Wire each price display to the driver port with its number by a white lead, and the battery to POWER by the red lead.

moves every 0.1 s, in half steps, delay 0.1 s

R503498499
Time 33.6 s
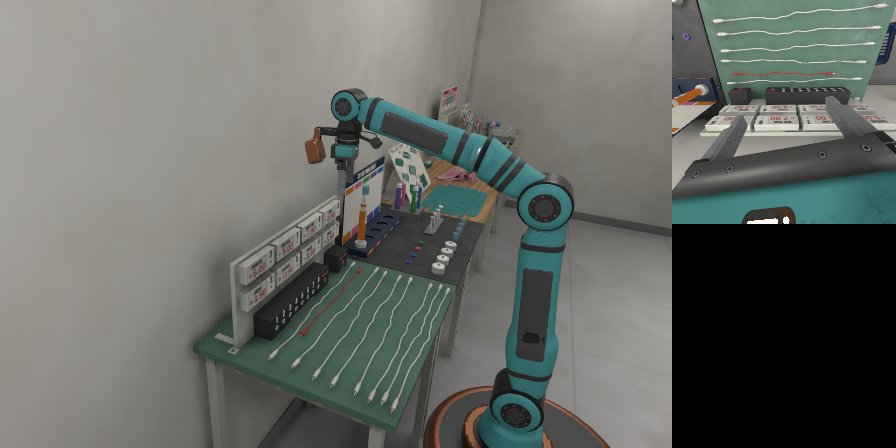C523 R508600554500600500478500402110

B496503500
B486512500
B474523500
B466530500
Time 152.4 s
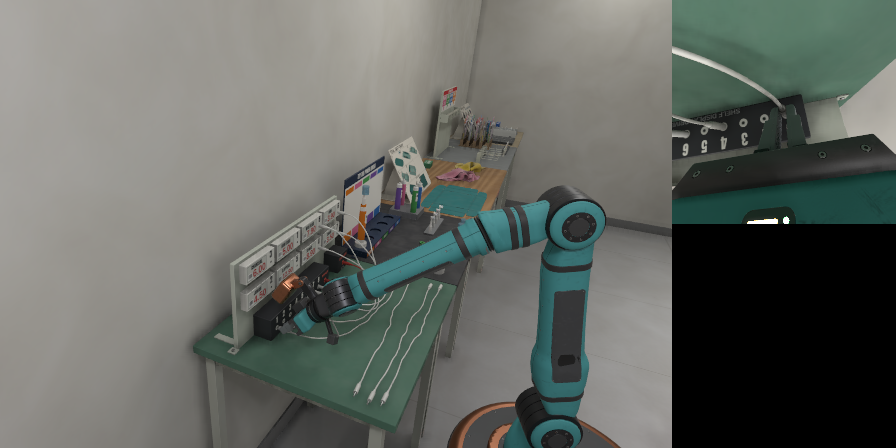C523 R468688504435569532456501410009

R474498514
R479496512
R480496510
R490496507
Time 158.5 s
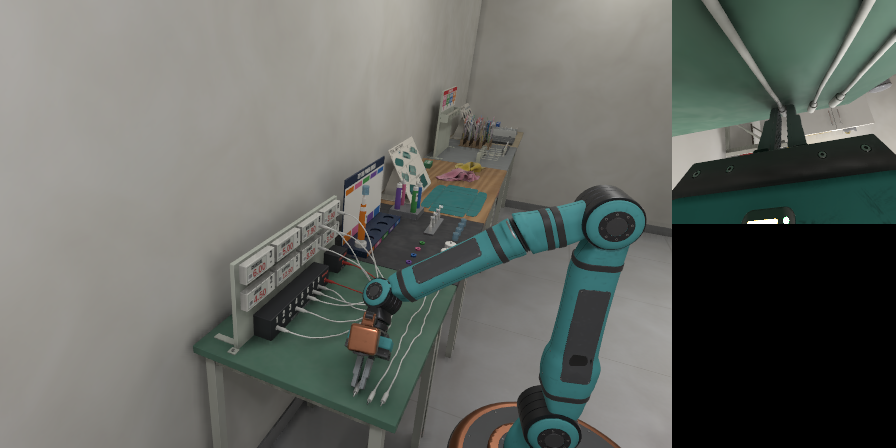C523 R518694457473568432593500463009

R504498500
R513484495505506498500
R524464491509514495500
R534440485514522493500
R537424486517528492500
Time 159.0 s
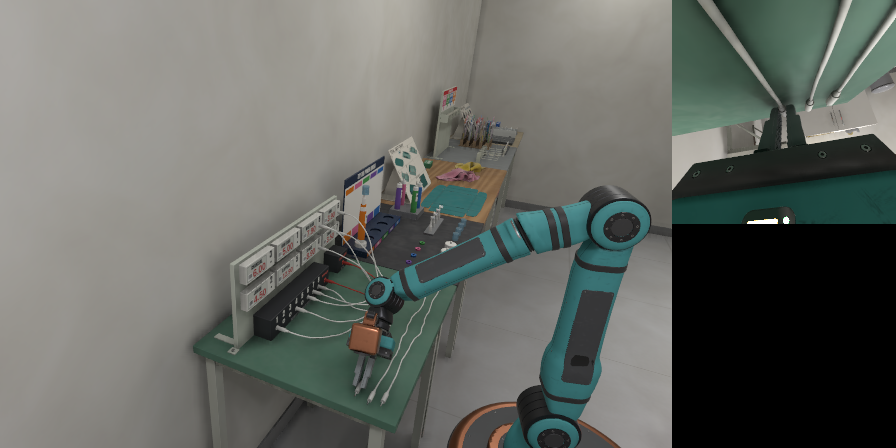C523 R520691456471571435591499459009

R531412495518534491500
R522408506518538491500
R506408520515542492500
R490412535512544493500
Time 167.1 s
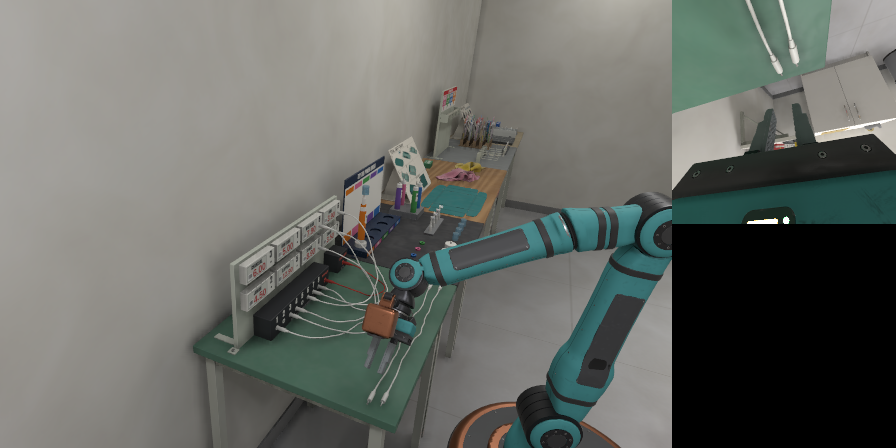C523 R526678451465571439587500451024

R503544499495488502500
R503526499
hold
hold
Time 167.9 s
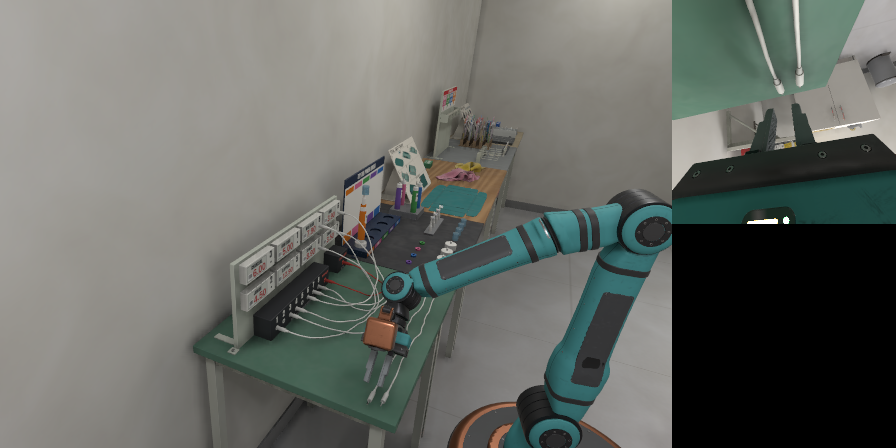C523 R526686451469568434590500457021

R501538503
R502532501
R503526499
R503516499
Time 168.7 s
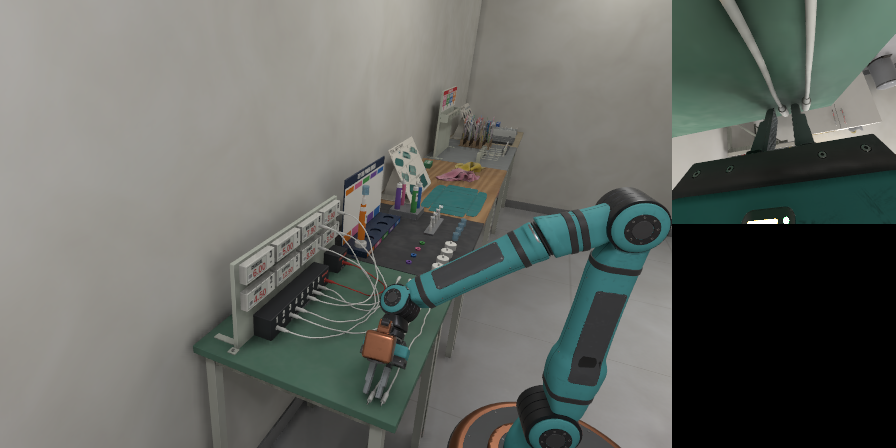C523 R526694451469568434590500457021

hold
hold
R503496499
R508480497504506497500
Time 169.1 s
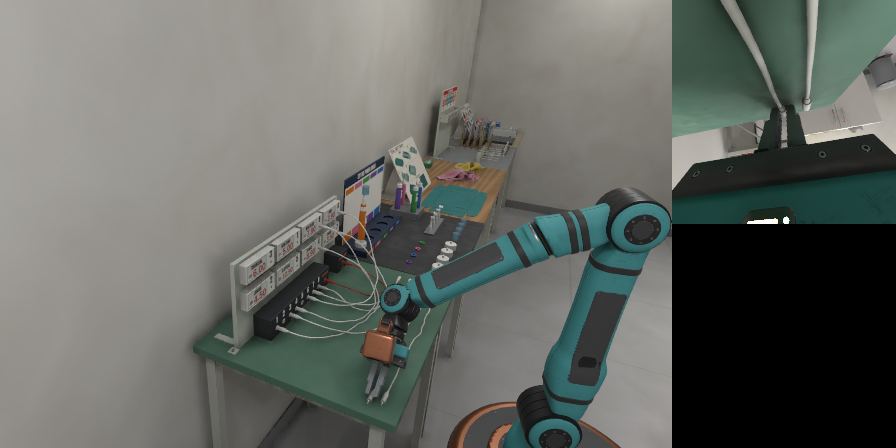C523 R526694451469568434590500457009

R513458495508514497500
R513438501511524494500
R506430511514532493500
R491436529512538493500
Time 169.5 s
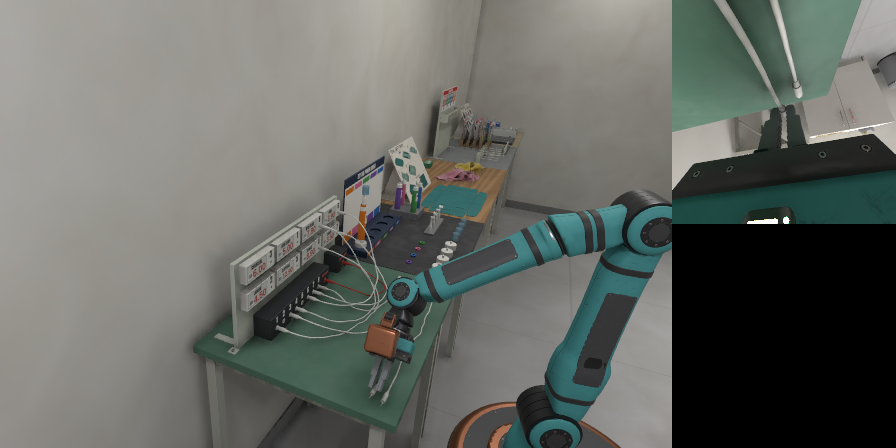C523 R528686451464573442585500447009

R475448544512542493500
R461462559511544492500
R450474569511546492500
R446480574511546492500
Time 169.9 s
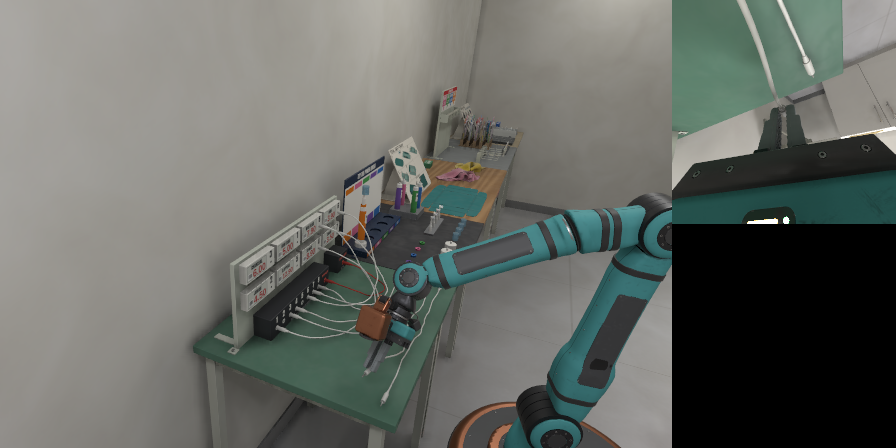C523 R522679460455578457569499427009

R445484576509546491500
R444484578508548493500
R443484579505548494500
R443482579504548495500
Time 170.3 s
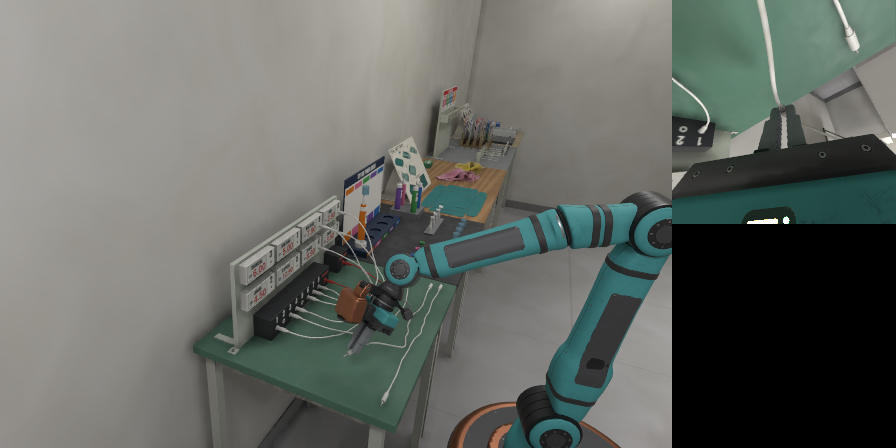C523 R512676473450582474546500411009

R443482579501548498500
R443484579502548501500
R443484579501548503500
R444486578501548503500
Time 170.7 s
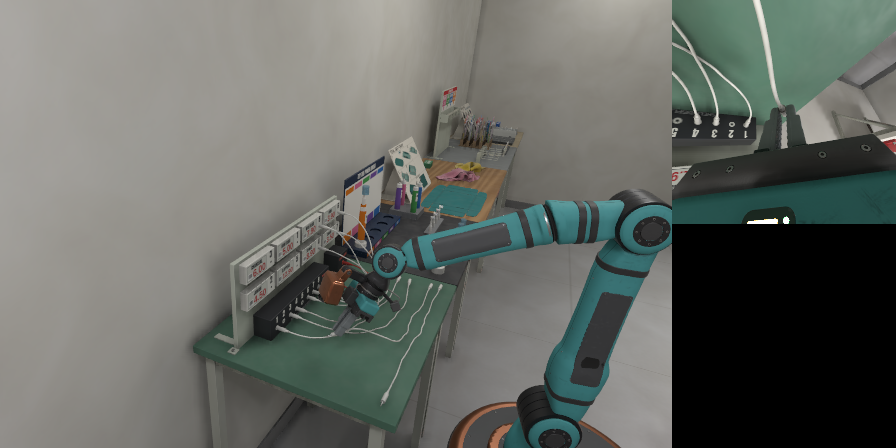C523 R503674486446583487522499402009

R442488577500548504500
R443496570500548509500
R444508564503546512500
R447522552504544515500
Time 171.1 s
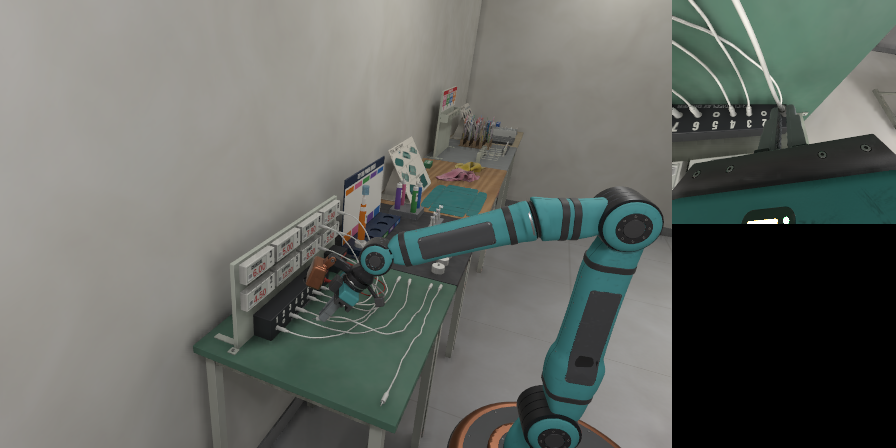C523 R492673500441581505490499400009

R449532543505542518500
R453540533506538520500
R458544524508534521500
R459546521507528519500
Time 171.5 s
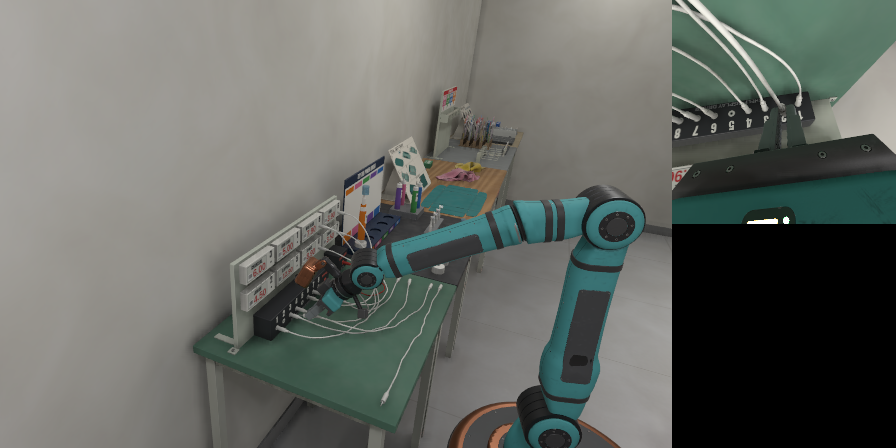C523 R484679507436574522467500406009

R459544516506522516500
R464540516
R472532513502508505500
R482518509
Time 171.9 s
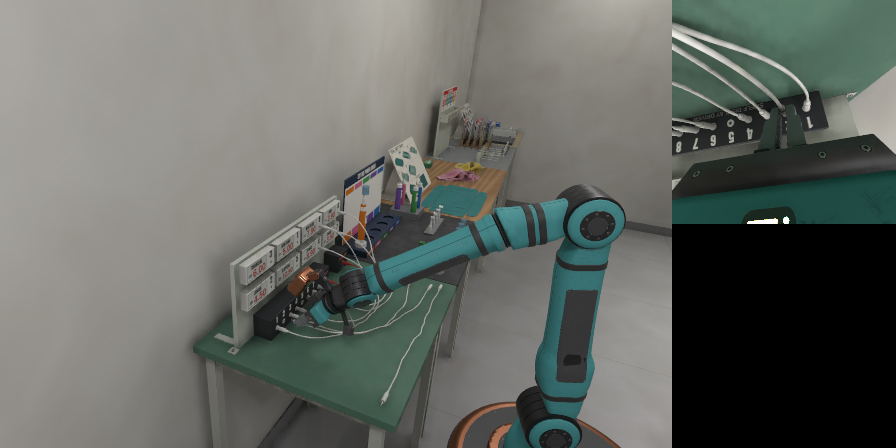C523 R477687510434568531458500409009

hold
hold
hold
R499498502
R494498504
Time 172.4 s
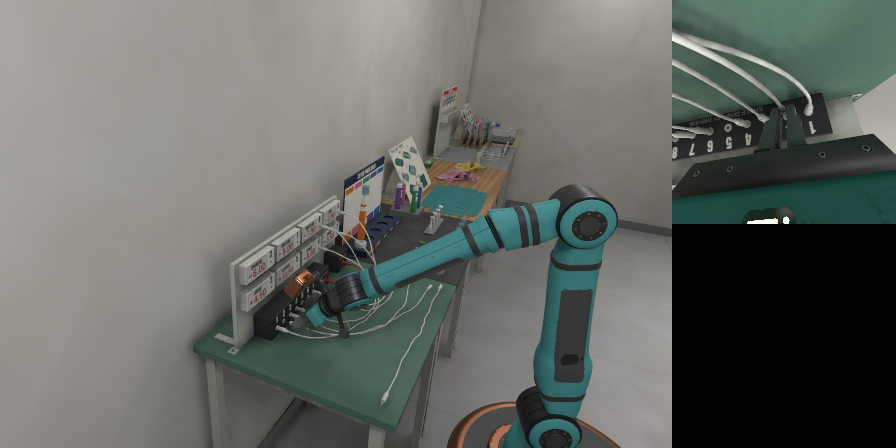C523 R476688510434568531457500410009

R491498505
R491498505
R489496506
R485496508
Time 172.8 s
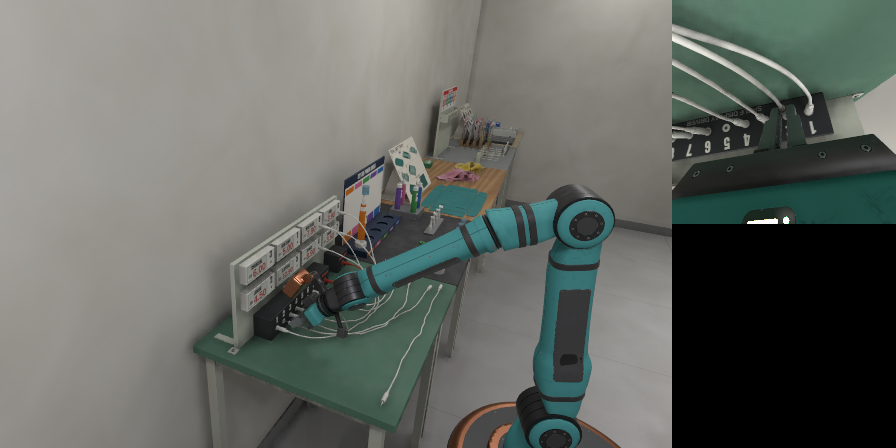C523 R474688511434568531457500410009

R479498512
R474498512
R474498514
R474498512
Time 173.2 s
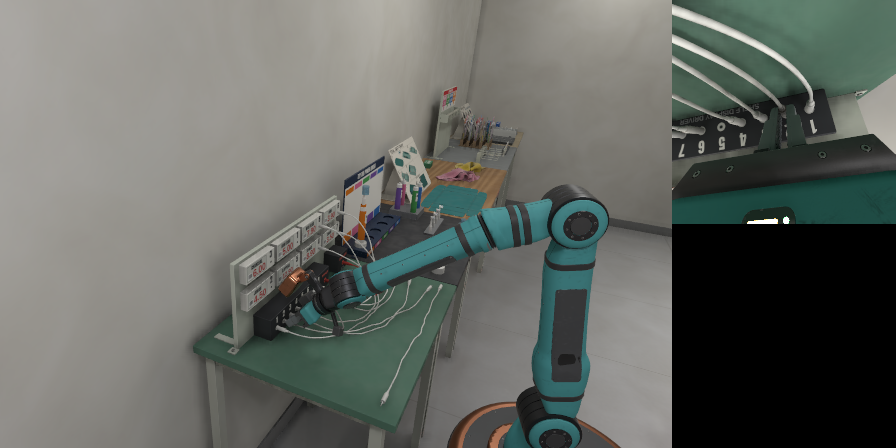C523 R471688512434568531457500410009

R479496512
R480496510
R491496505
R500498500
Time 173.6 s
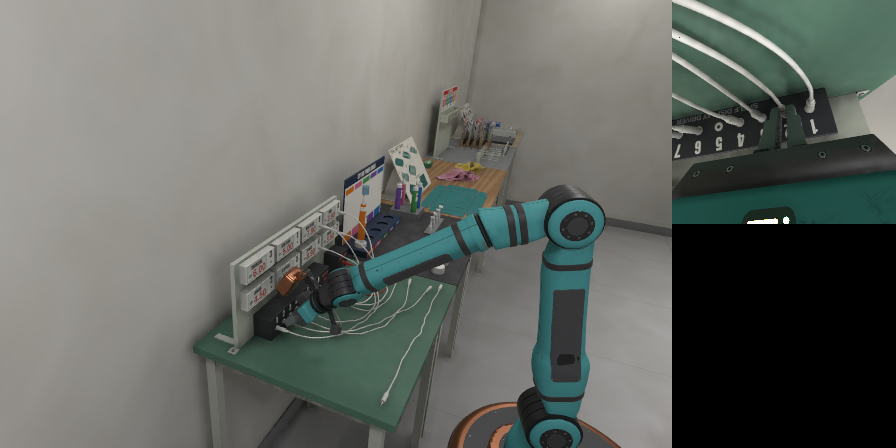C523 R470688513436570531457500410009

R503498499
hold
hold
hold
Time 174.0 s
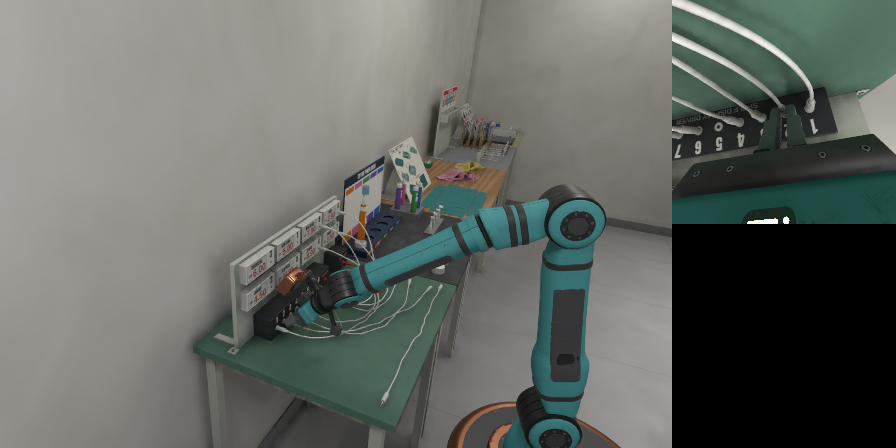C523 R470688513434568531457500410009

R502496501500500500515
hold
hold
hold
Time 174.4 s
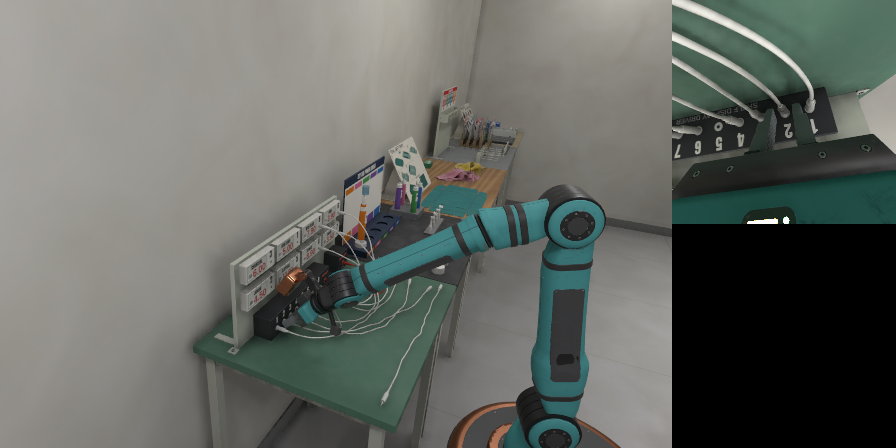C523 R470688513434569531457500410024

R510490498499498497500
R522476490496492494500
R541458479494484489500
R554446470493478486500
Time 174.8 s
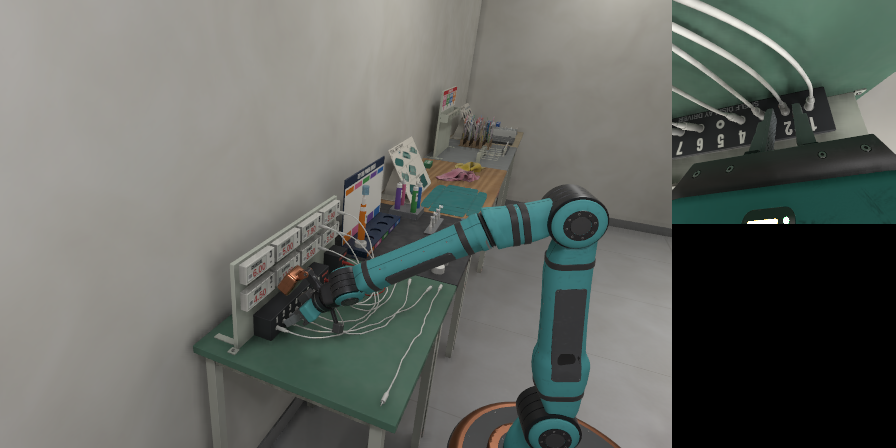C523 R473685511435571528460500408024

R565442460494472484500
R575444449495466482500
R582448437495460482500
R585458427496456485500
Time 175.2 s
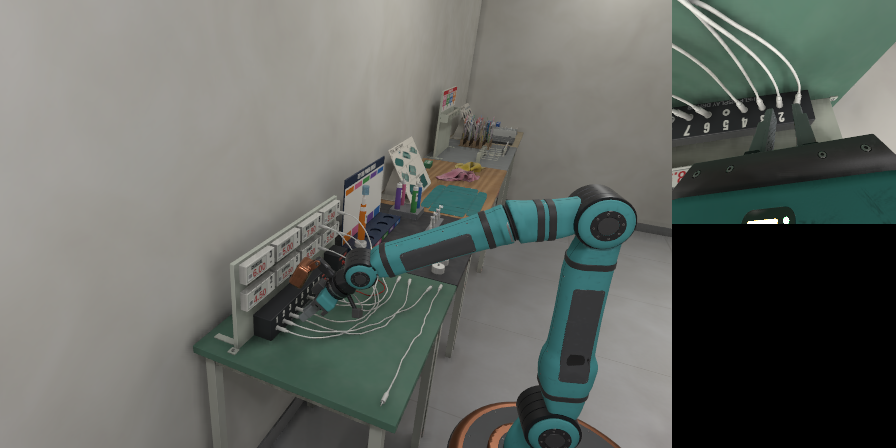C523 R484677505439577516475500403024

R586470421497454488500
R587482417498454490500
R586490414500454491500
R586492414501452494500
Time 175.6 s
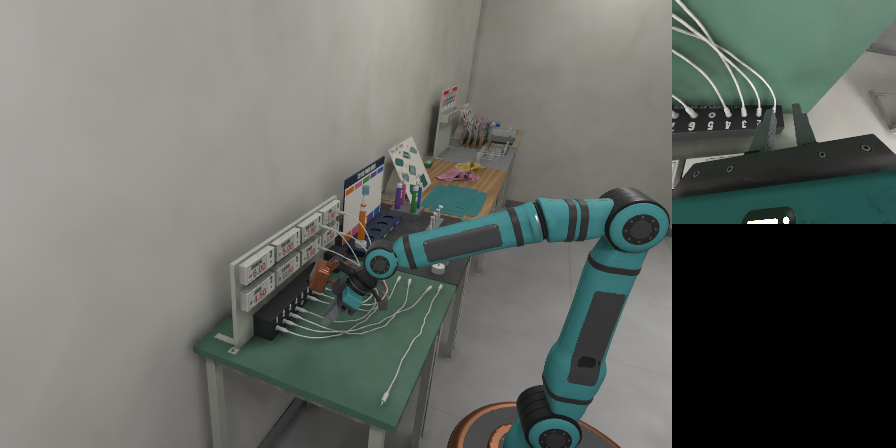C523 R500671489443582497505500400024

R586494414500452496500
R586492414499452497500
R587492413498452499500
R586492414499452502500
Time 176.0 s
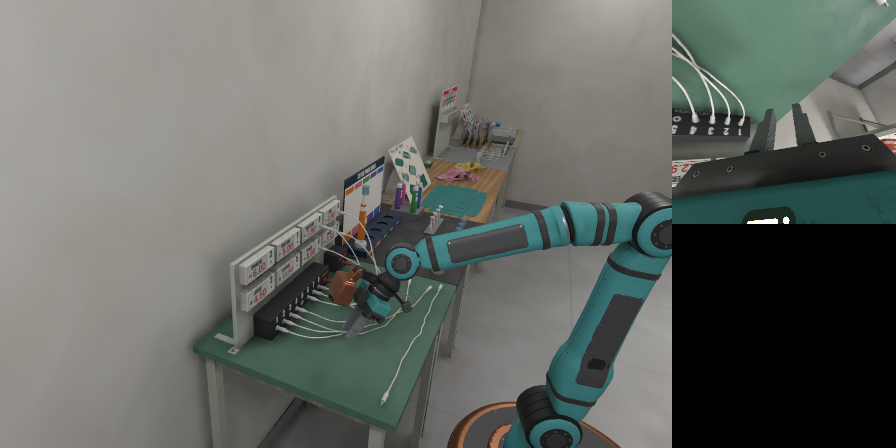C523 R514670475447583482533500406024

R588492415498454504500
R588492415496454503500
R587494417496454505500
R581496421496454505500
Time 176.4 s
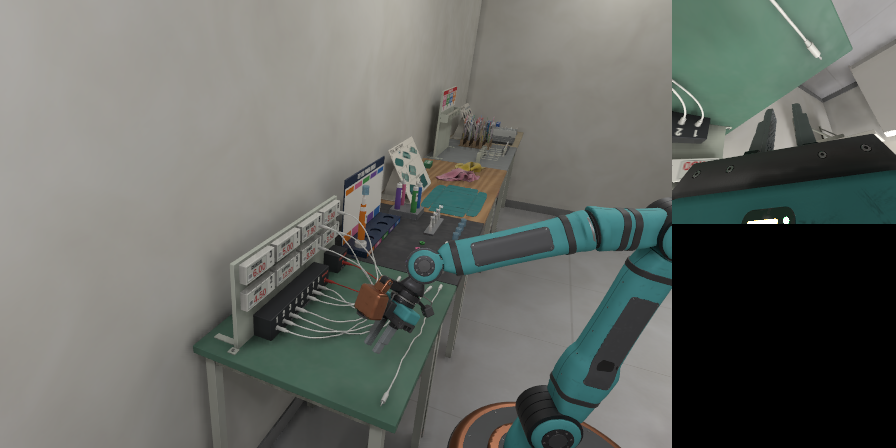C523 R529669460452581467557500418024

R573504428493454506500
R557514438490454507500
R539526454488456507500
R515540476487460509500
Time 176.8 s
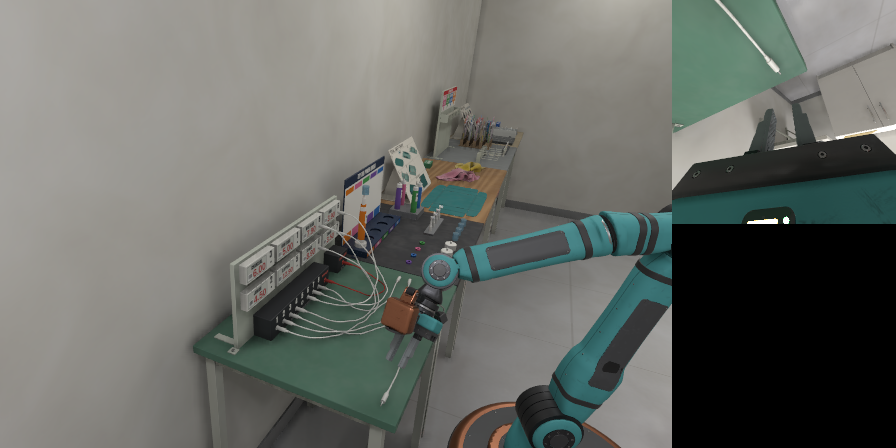C523 R539671449459577451577500436024

R496552494487464509500
R481556507485470508500
R477554511486476507500
R477548511489482504500
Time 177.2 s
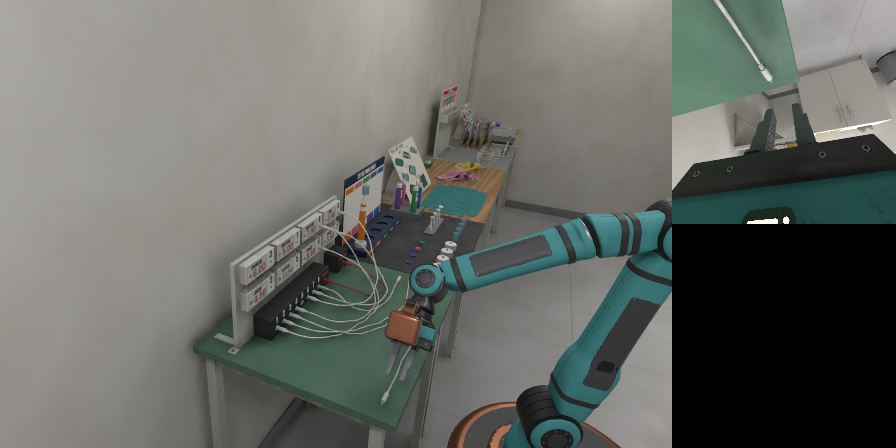C523 R537680449466570438588500452024

R482538509494488504500
R489524506
R496510503
hold
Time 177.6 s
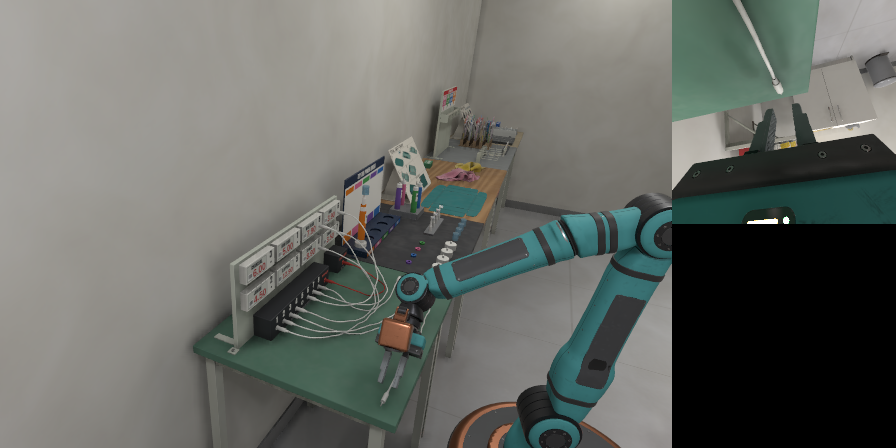C523 R535685450468568434590500457024

hold
R502514501
R501528503
R501538503
R501538503
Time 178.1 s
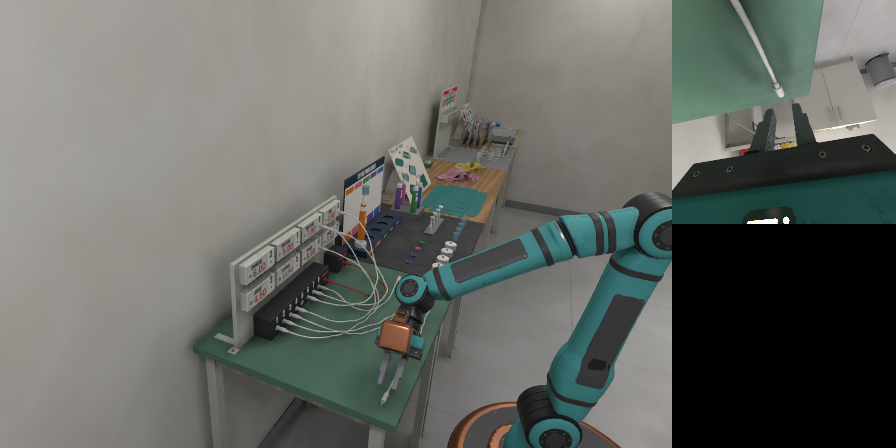C523 R535687450468568434590500457024

R502532501
R502526501
R502516501
hold
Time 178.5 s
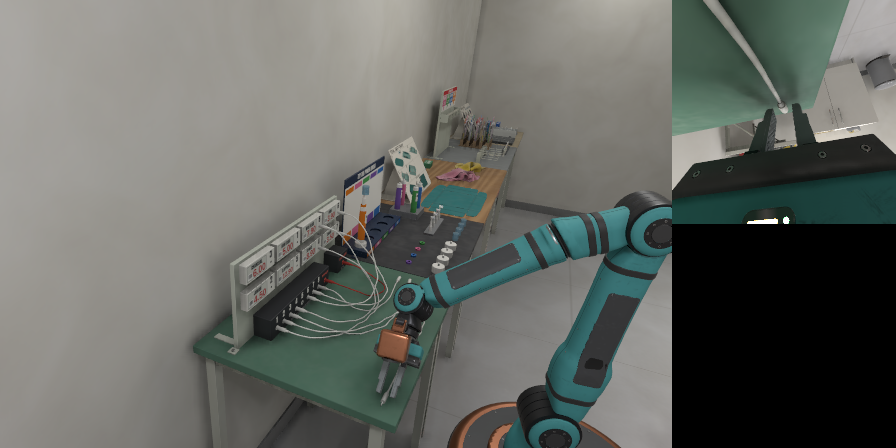C523 R535694450468568434590500457024

hold
R502500501500500500476
hold
hold
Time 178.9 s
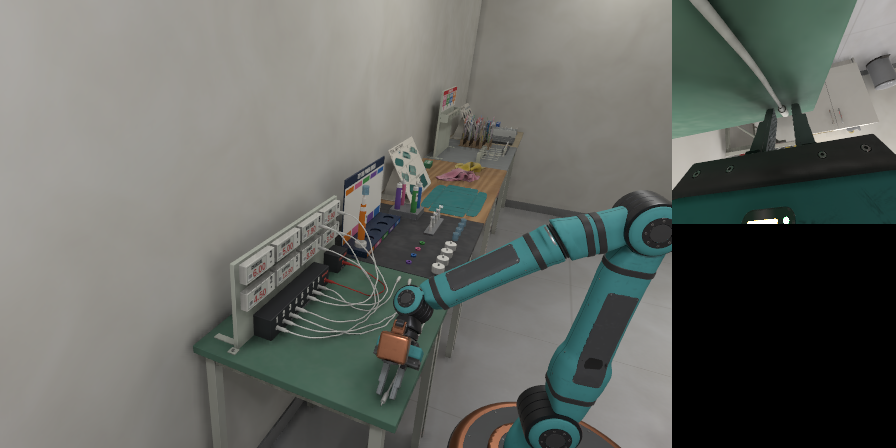C523 R535694450468568434590500457012

hold
R503498499
R511484494505504498500
R523464489509510495500
R535436486514518493500
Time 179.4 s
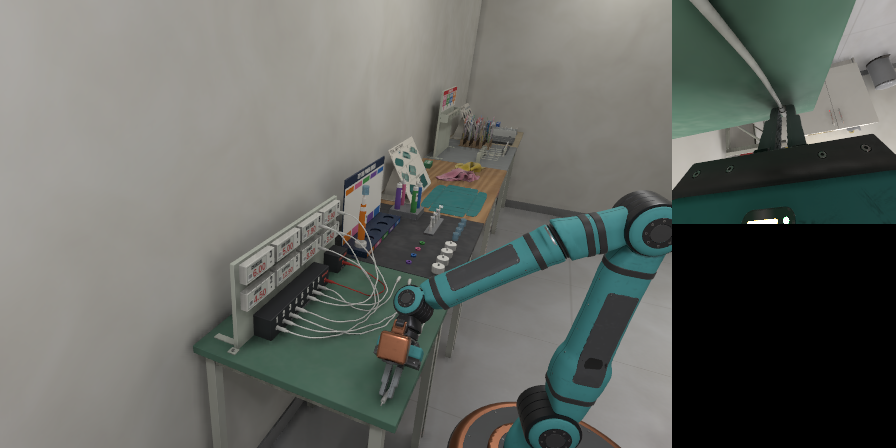C523 R535693450468569435590500456009

R538416489518524491500
R531402499518532489500
R518394513518536489500
R496398533516540490500
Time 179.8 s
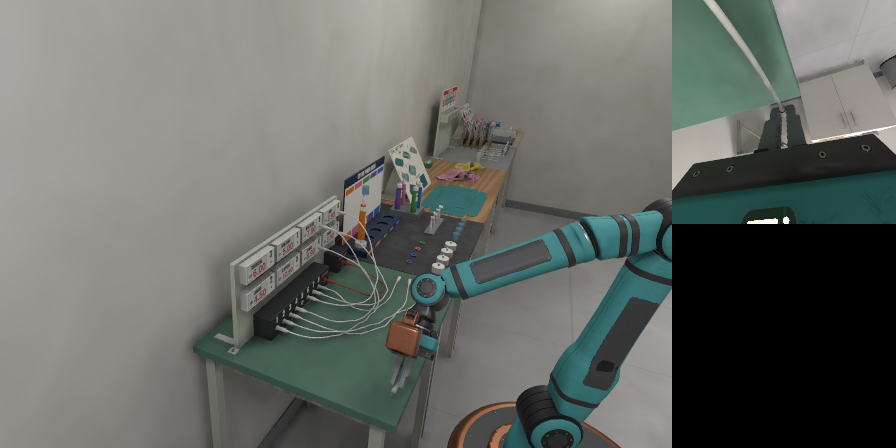C523 R541682448464576446584500445009

R477406553511542490500
R461428574509544491500
R451450590505546494500
R446474603504546495500
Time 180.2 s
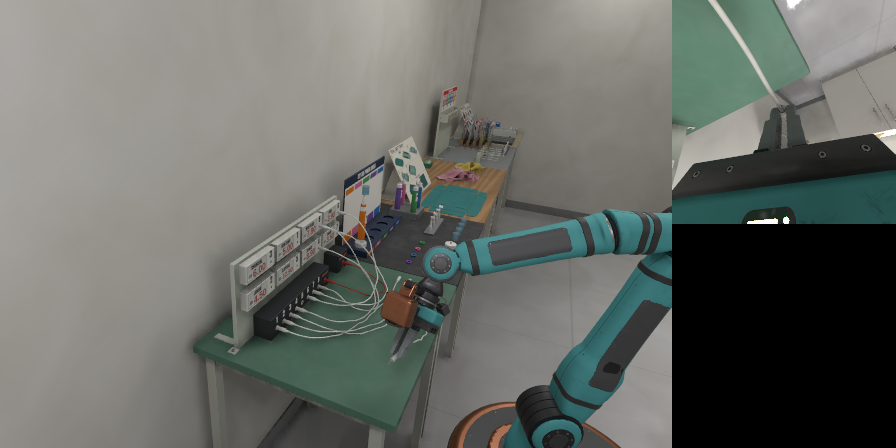C523 R537665458458583463565499424009

R444492611503546499500
R441506616503546499500
R442514619502546501500
R442518621502546501500
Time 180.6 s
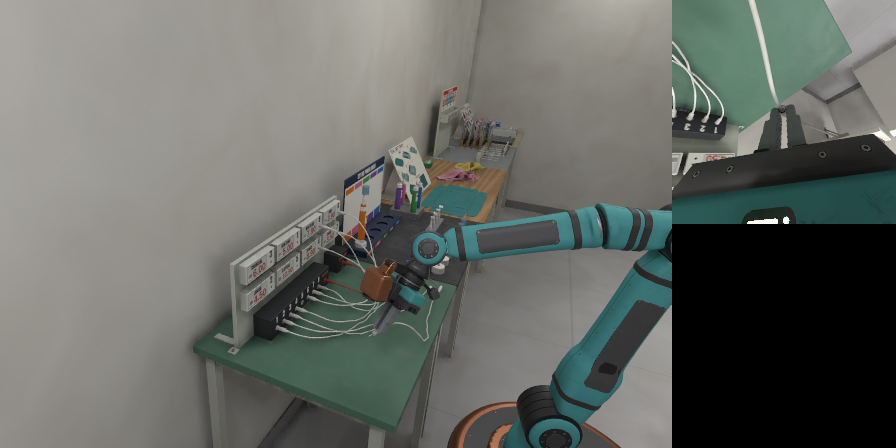C523 R528663475451584475545499411009

R442518621501548503500
R441518622501548503500
R441518622501548503500
R443518623503546504500
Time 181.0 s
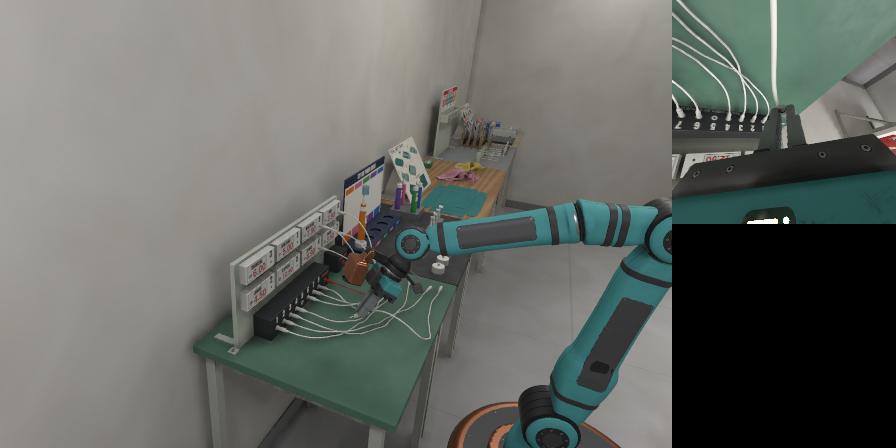C523 R517666498446583491515499401009

R442520619502546505500
R441526612503546508500
R441530603504544511500
R440538587504542515500
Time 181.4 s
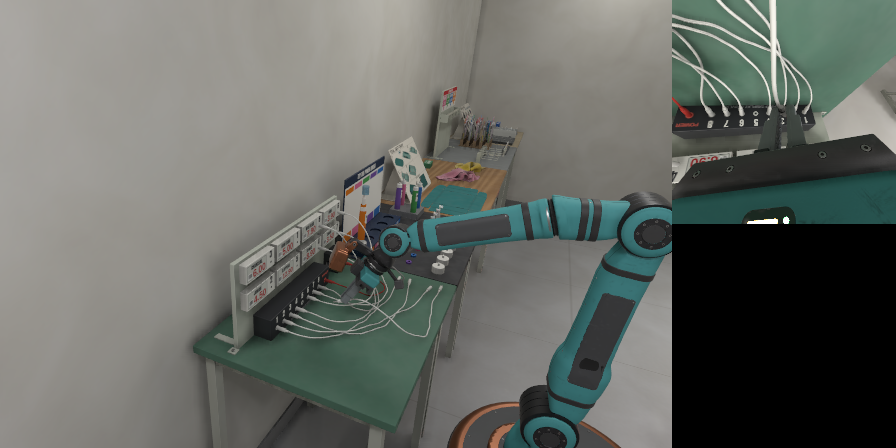C523 R508669516443582504491499400009

R443546570506538520500
R446552550507534523500
R451554534508528521500
R453552525507522519500
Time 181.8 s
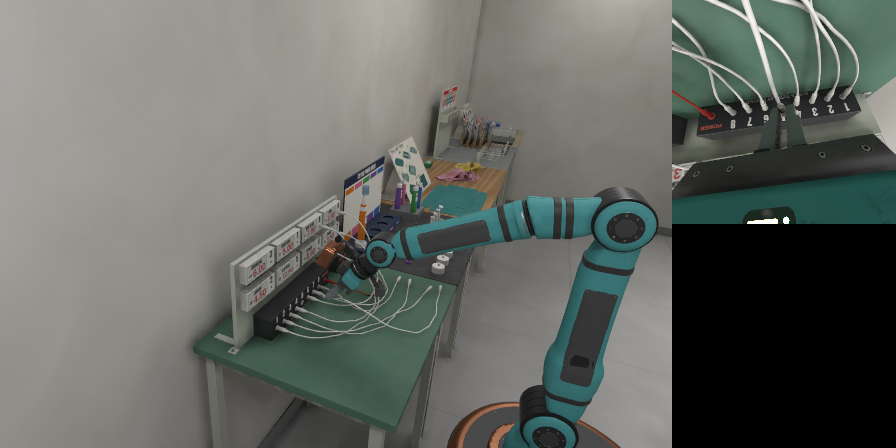C523 R497678530437575522466500406009

R458548520507516514500
R465540514504510511500
R473530511
R483518508
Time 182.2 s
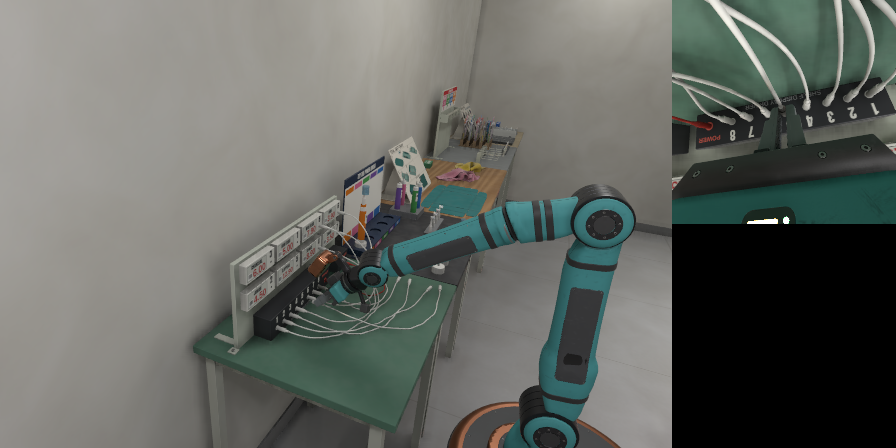C523 R490685533434569530458500409009

hold
hold
hold
R497498501502502501500
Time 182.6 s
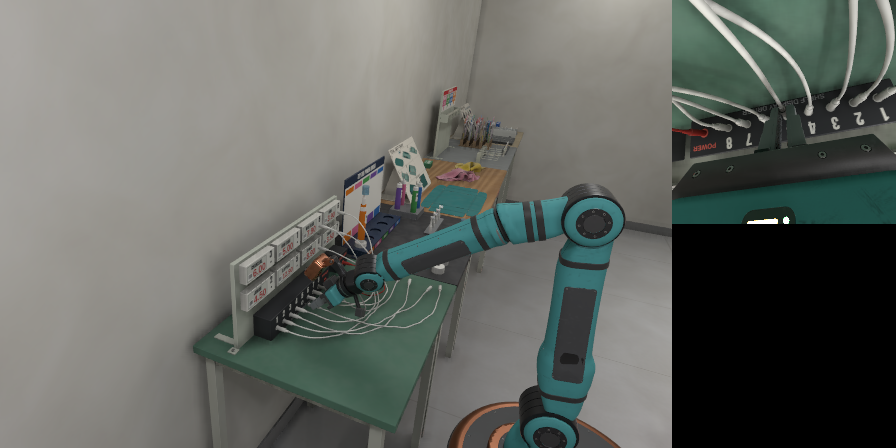C523 R488688534434568531457500410009

R495498502
R492498503
R491498505
R489496506
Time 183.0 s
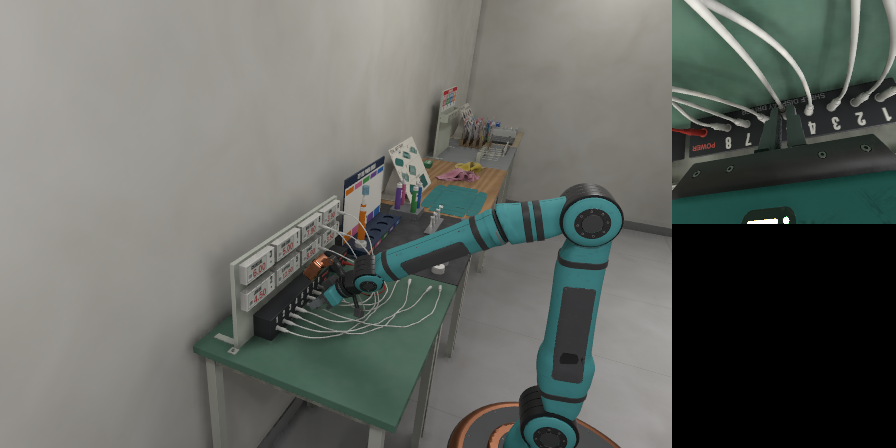C523 R487688535434568532457500410009

R483498508
R478498510
R474498512
R474498512
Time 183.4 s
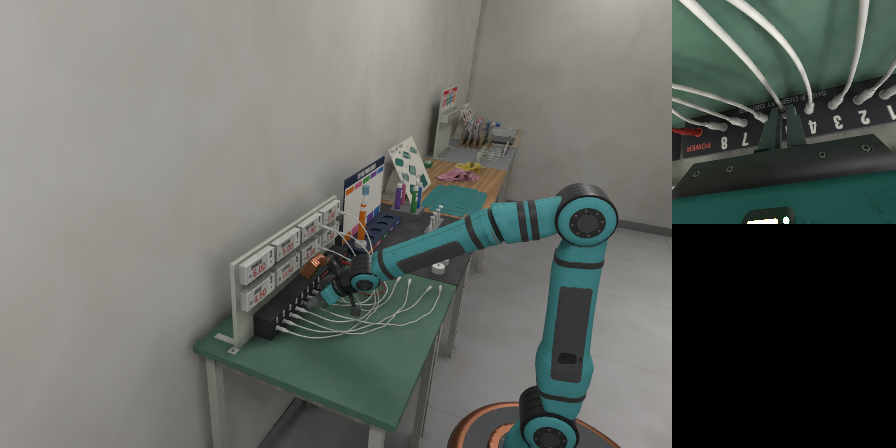C523 R484688536434568532457500410009

R474498512
R478498510
R480498510
R489498506
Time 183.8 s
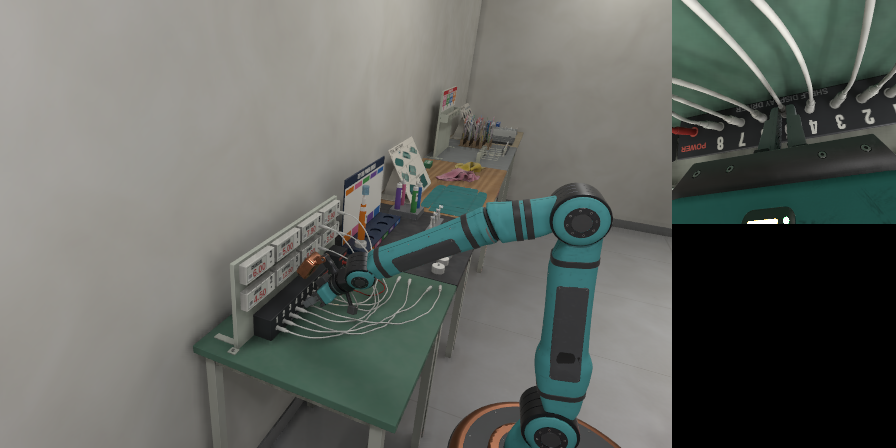C523 R482688537436570532456501410009

R500498500501500507500
R503498499
hold
hold
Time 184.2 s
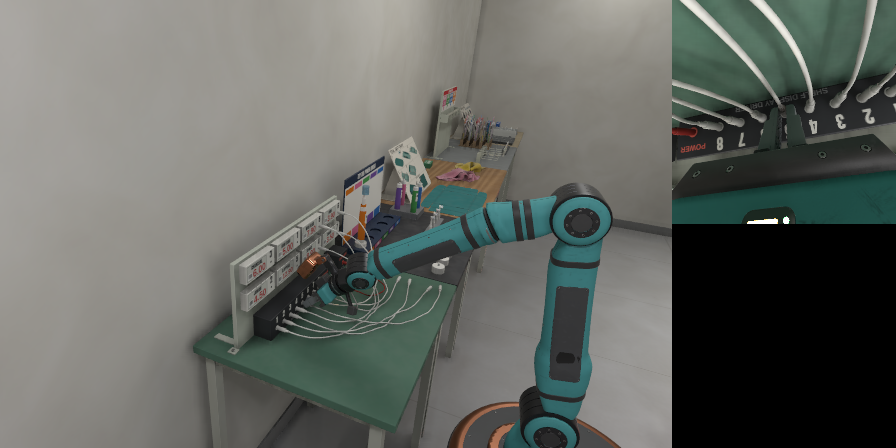C523 R482688537434568532456500410009

hold
R500496500500500500515
hold
hold
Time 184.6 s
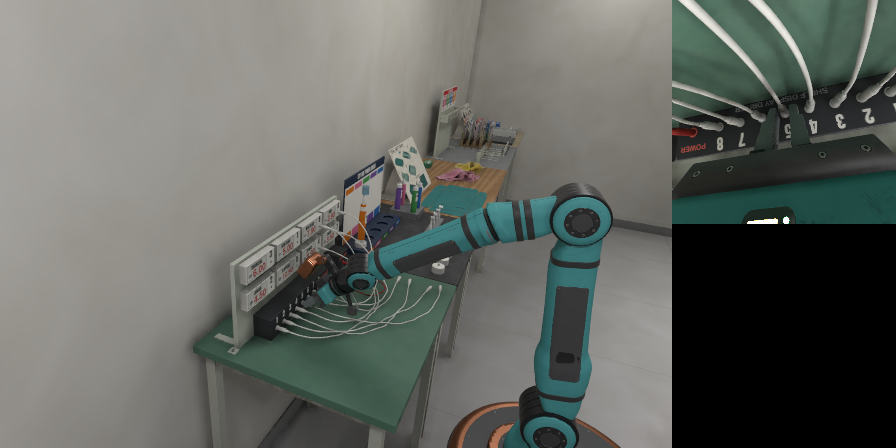C523 R482688537434568532456500410024

hold
R511488496502502501500
R525474489501506503500
R546456482501512503500
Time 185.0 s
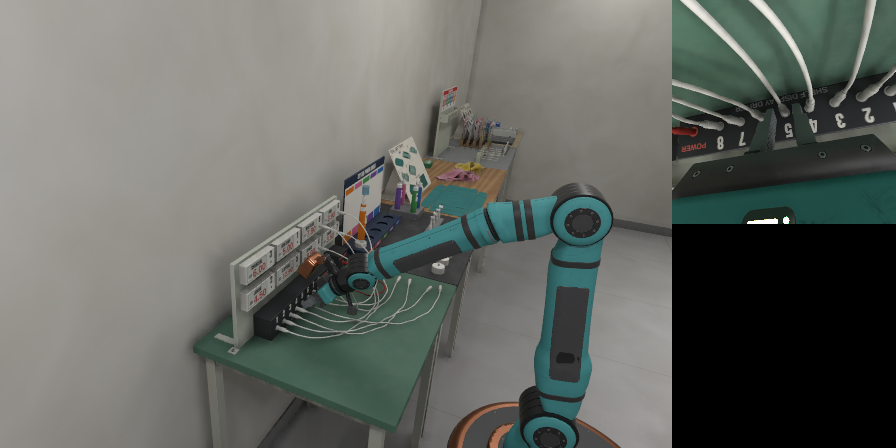C523 R483687536434568533455500411024

R566442478499518502500
R588436477502524501500
R608440482502530501500
R623452491502534501500
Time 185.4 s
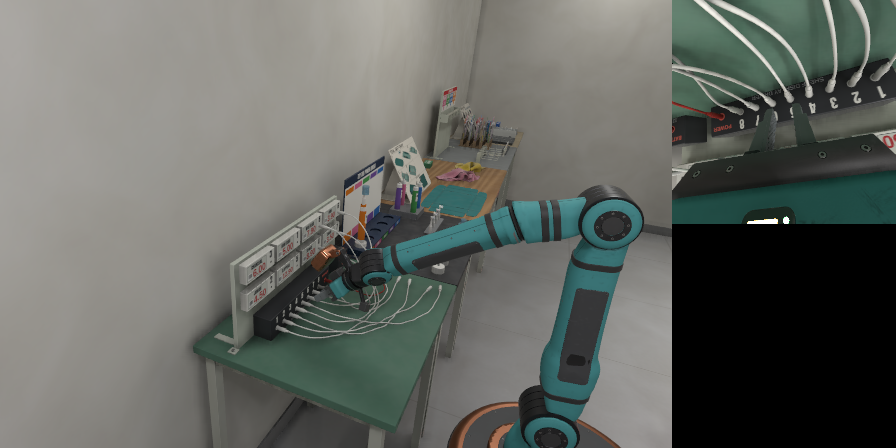C523 R497677533438567542444500417024

R632466500501538503500
R637482509502540501500
R640492512502540501500
R642496518502540501500
